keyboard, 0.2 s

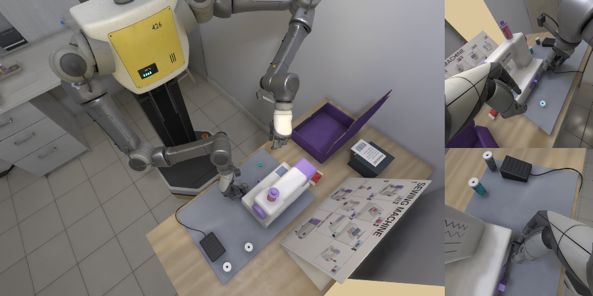R 23 861 282, 69 72 -5, -63 57 -53, 0, tips 18 41 122, 19 61 123, 7 49 68, -11 47 60. L 144 733 443, -14 99 -3, -9 1 100, 13, tips 15 -30 134, 16 -71 135, 7 -46 80, -10 -43 71. Base. Camera 901, -7 86 50, 100 8 0

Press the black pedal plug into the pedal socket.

R> d1 s1 index 0 0 -1 L> x1
